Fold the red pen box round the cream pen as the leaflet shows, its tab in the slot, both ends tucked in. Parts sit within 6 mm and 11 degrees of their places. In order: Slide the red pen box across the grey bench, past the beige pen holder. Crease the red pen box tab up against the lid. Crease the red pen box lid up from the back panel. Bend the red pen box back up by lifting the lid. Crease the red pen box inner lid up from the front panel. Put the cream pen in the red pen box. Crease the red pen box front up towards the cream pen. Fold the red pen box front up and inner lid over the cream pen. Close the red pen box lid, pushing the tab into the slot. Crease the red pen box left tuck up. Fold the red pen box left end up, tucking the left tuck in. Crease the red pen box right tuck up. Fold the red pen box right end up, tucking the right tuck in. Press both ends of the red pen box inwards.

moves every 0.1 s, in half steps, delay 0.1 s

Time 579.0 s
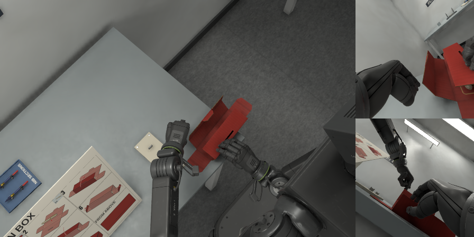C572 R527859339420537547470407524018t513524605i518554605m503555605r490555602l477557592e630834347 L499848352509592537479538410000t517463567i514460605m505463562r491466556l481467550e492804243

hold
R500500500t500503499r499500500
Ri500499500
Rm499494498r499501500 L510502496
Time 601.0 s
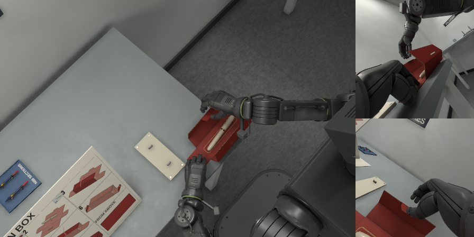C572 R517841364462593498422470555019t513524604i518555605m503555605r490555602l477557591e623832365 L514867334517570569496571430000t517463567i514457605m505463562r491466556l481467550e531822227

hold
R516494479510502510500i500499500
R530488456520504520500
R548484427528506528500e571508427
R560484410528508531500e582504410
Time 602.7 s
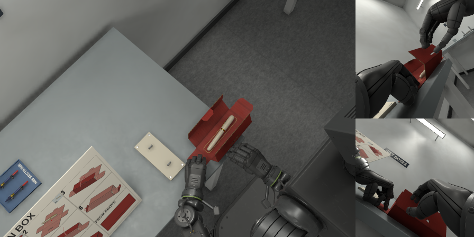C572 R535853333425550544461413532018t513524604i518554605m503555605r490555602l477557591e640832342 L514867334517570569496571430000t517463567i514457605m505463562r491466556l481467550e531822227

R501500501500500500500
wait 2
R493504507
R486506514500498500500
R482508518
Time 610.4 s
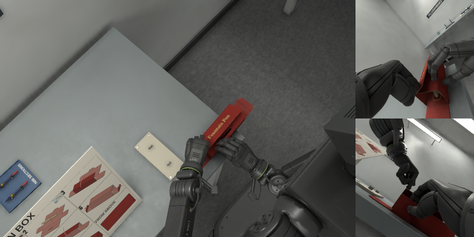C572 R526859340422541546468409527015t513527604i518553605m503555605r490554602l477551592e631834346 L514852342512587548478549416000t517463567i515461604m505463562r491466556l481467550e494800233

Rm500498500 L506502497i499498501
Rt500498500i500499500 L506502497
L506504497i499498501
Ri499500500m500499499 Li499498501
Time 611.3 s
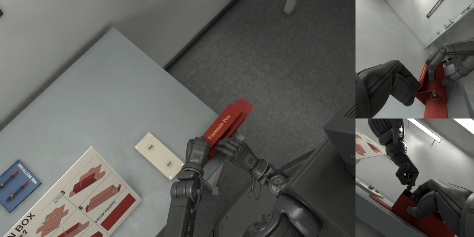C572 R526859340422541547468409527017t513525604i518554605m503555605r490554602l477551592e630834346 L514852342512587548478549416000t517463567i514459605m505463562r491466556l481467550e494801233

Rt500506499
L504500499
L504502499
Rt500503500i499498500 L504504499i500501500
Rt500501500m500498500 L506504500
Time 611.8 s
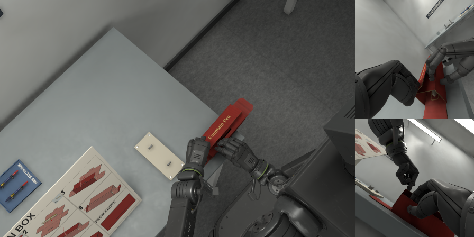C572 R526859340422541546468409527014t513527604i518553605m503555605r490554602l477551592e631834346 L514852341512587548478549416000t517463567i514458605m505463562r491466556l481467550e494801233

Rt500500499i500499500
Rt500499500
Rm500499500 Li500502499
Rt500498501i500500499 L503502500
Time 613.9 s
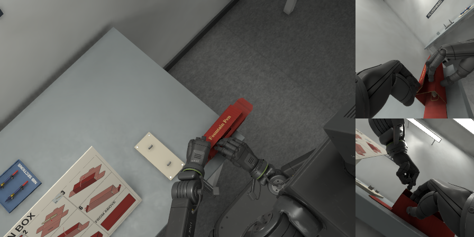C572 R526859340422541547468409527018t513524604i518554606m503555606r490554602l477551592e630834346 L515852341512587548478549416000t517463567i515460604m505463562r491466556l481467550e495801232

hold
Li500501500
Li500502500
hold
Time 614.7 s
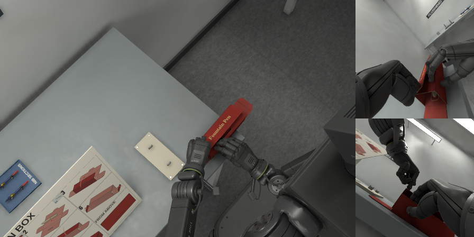C572 R526859340422541547468409527018t513524604i518554606m503555606r490554602l477551592e630834346 L515852341512587548478549416000t517463567i515461604m505463562r491466556l481467550e495801232

hold
hold
Li500499500
hold
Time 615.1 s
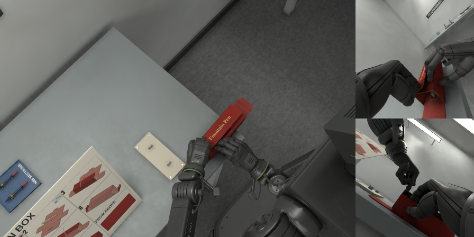C572 R526859340422541547468409527018t513524604i518554606m503555606r490554602l477551592e630834346 L515852341512587548478549416000t517463567i515462604m505463562r491466556l481467550e495801232

hold
L503502500
L504504499
R503502500504498504500
R503502500507498507500
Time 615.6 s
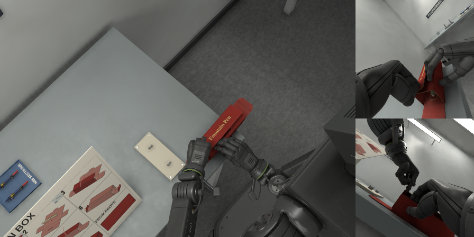C572 R526859340422541547468409527018t513524604i518554606m503555606r490554602l477551592e630834346 L515853341512587548478549416000t517463567i515462604m505463562r491466556l481467550e495801232

R503502500510500510500 L503502500
R503502500508500511500 L503502500i499498501
hold
hold
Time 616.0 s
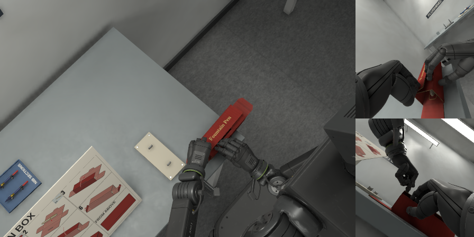C572 R527859340420536548472407523018t513524604i518554606m503555606r490554602l477551592e629834347 L515853341512587548478549416000t517463567i515461604m505463562r491466556l481467550e495801232

hold
hold
R500500500503504503500 L503502500
R500500500506508506500
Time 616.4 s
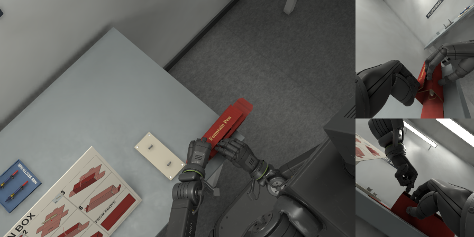C572 R527859340419534548474406522018t513524604i518554606m503555606r490554602l477551592e628834347 L515853341512587548478549416000t517463567i514460605m505463562r491466556l481467550e495801232

R500500500508512509500e482502476 L503504500
R500500500507512510500r500501500l500506500 L503506500i500499500
Rt500501500 L503506500
L503506500
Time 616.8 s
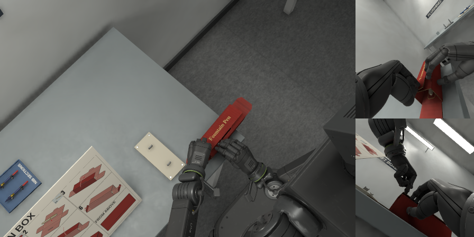C572 R526859340421528554479404519018t512524604i518554606m503554605r490554602l477554592e626835344 L515854341512587548478549416000t517463567i514460604m505463562r491466556l481467550e495801232

Li499498501
R501500501501500501500m500501500
Li499497501
Li499498500
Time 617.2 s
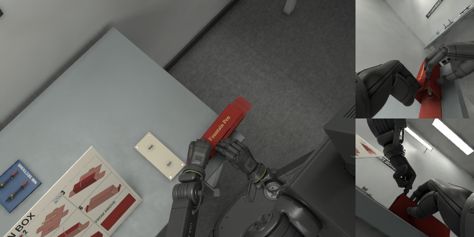C572 R526859340421527555480404519018t512524605i518554606m503554605r490554602l477557592e625835343 L515854341512587548478549416000t517463567i514459605m505463562r491466556l481467550e495801233

Ri500501500 Li500499500
Rt501500500
hold
L503502500i500501500
L503504500
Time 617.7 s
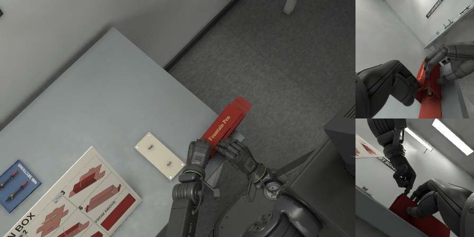C572 R526859340421527555480404518018t512524604i518555606m503555605r490554602l477557592e625835343 L515854341512587548478549416000t517463567i514458605m505463562r491466556l481467550e495801232

L503506500
L504506501
L504508501i500502499
Li500503499
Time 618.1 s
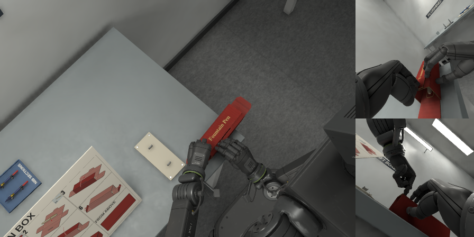C572 R526859340421527555480404518018t513524605i518555606m503555605r490554602l477557592e625835343 L515855340512587548478549416000t517463567i514458605m505463562r491466556l481467550e494801233

hold
Li500501500
Li500503499
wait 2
L503492503i500504499
L503484503
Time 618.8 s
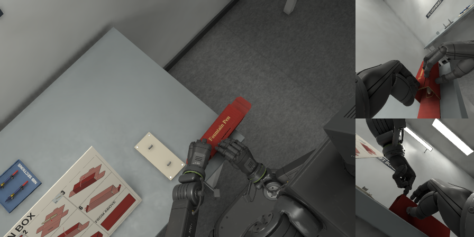C572 R526859340421527555480404518018t513524605i518555606m503555605r490554602l477557592e625835343 L515855341512587548478549416000t517463567i514459605m505463562r491466556l481467550e494801233

Rt500501500 L503482503
Li500501500
Rt499500500 Li500498501
Rt500499500
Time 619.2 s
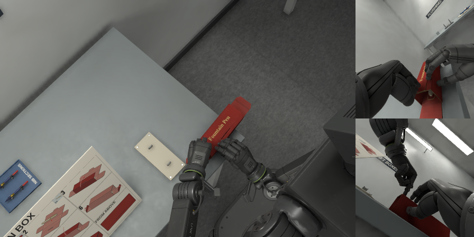C572 R526859340421527555480404518018t513524605i518555606m503555605r490554602l477557592e625835343 L516853341513587548478549416000t517463567i515462604m505463562r491466556l481467550e496802232

hold
hold
R506494497t500495500i500505500m500505500r500506500l500505500e511498489 L501480493500498500500
R509486494499500499500t500490500i500510500m500510500r500511500l500509500e521498485 L499462484499494499500
R508480497489496489500t500485500i500515500m500515500r500516500l500515500e542496492 L492444466497490500500e534492446
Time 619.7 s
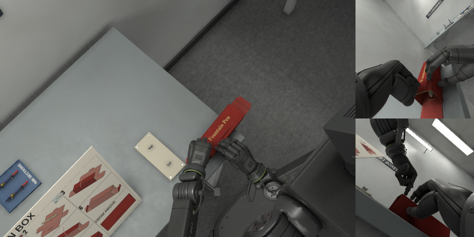C572 R526859340421527555480404518020t513523605i518556606m503556605r490556602l477558592e625835343 L515852341512587548478549416000t517463567i515460605m505463562r491466556l481467550e496802231

R507472501479490479500t500483500i500517500m500517500r500513500l500514499e558492502 L483438449497486500500e536480434
R506466509470484470500t500482500i500518500m500517500r500517500l500514497 L473442433497486503500e530456425
R504460510468482467500t500482499i500517499m500518500r500517499l500513495 L469450429499486501500e519438428
R504456513468482467500t500485499m500514500r500516499l500510496 L473462436499488501500e517442441
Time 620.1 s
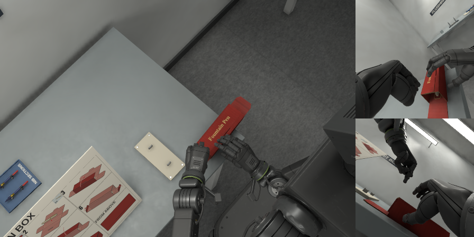C572 R527856340422540549470409527059t513504605i518576606m503575606r490574603l477575591e633834342 L513843333509588547484548414000t517463567i515460605m505463562r491466556l481467550e501798221

R503454514466482469500i500508498l499508496 L479474450497488500500e519458453
R501454518466482469500 L489486472e514478472
R501456524466484469500 L496494487e509490486
R500456528468484470500l500502499
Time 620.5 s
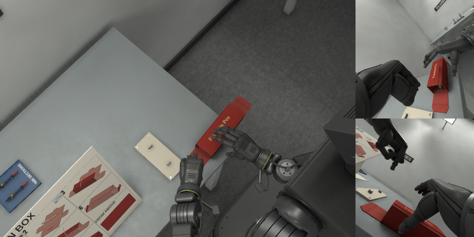C572 R527849342429563531449423539081t513490603i518589604m503589606r490589602l477586587e643831340 L508838324506588547490547412000t517463567i515460605m505463562r491466556l481467550e504790213

R497460531468482470500
R494468534466482469500
R493474535466480469500
R494482534466480466500
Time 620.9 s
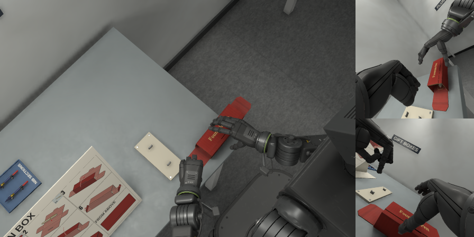C572 R527843347439579511434442547081t513489603i518589604m503589606r490590602l477587586e644831344 L508838324506588546491547412000t517463567i515460605m505463562r491466556l481467550e504790212

R496486533466480466500
R496490527466480466500
R497492523468482467500
R497494514476488476500
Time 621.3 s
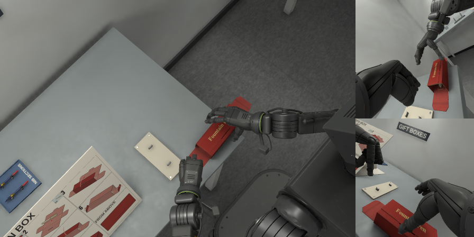C572 R526841352455589489419465548081t513489603i518589604m503589606r490590602l477588586e636831361 L508838324506588546491547412000t517463567i515460605m505463562r491466556l481467550e504790212

hold
hold
hold
hold
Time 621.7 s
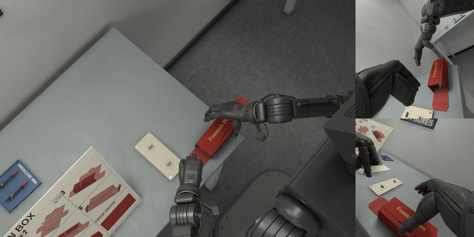C572 R526841353466591478414479546081t513489603i518589604m503589606r490590602l477588586e631830368 L508838324506588546491547412000t517463567i515460605m505463562r491466556l481467550e504790212

R503500500
hold
hold
R504500499
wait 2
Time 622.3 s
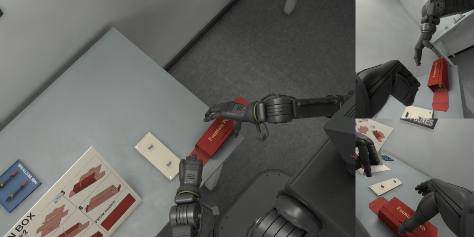C572 R526841353466591477414479547081t513489603i518589604m503589606r490590602l477588586e631830368 L508838324506588546491547412000t517463567i515460605m505463562r491466556l481467550e504790212

hold
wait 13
L504500499500502500500
L508502497500504500500e496496501
L516506496499508499500e493494501
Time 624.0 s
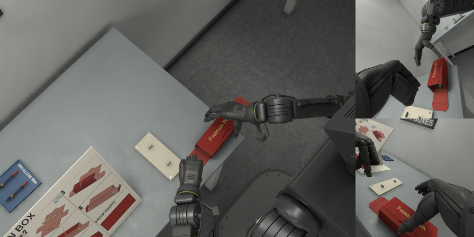C572 R526841353466591478414479547081t513489603i518589604m503589606r490590602l477588586e632830368 L508838324506588546490547412000t517463567i515460605m505463562r491466556l481467550e504790212

L523508492497512497500e492492503
L527508490497516494500e486488506
L530508487496520493500e483484506
L533508485497522492500e482482507
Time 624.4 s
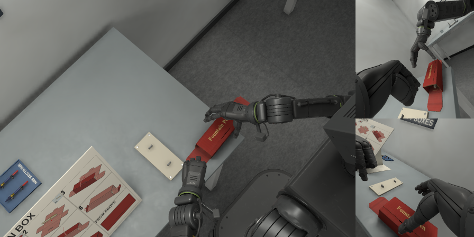C572 R526841353466591478414479547081t513489603i518589604m503589606r490590602l477588586e632830368 L511839322511589544485546412000t517463567i515460605m505463562r491466556l481467550e502788213

L534506483499522490500e479478507
L531504480501520490500e479474507
L526500480503518492500e480472506
L518498479506514492500e480470508
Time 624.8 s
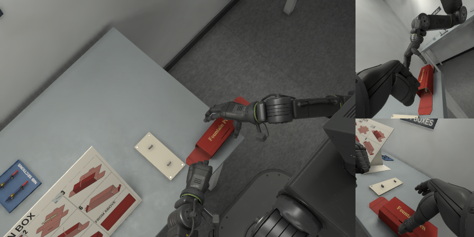C572 R526841353466591478414479547081t513489603i518589604m503589606r490590602l477588586e632830368 L517841319521588542477546414000t517463567i515460605m505463562r491466556l481467550e499785214

L510496482507510490500e482468501
L501494482509504492500e483466503
L489494483509498494500e486466500
L480494483508492497500e487462499
